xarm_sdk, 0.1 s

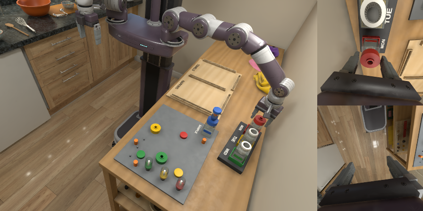R 325 -127 1196, 0 0 -100, 0 100 0, 94. L 115 755 994, -15 4 -99, -26 -97 0, 62. Base. Camera 940 590 1641, -65 -31 -69, -52 85 10
right.set_servo_cartesian([325.4, -126.8, 1196.2, -179.9, -0.1, 180.0])
right.set_gripper_position(850)
left.set_servo_cartesian([114.9, 754.6, 994.4, 179.7, 9.0, -14.9])
left.set_gripper_position(560)
base.move(0.0, 0.0, 0.0)

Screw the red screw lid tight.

right.set_servo_cartesian([325.4, -126.7, 1196.1, -179.9, -0.1, 180.0])
left.set_servo_cartesian([114.8, 754.6, 994.4, 180.0, 8.7, -14.8])
left.set_gripper_position(415)
base.move(0.0, -0.1, 0.0)
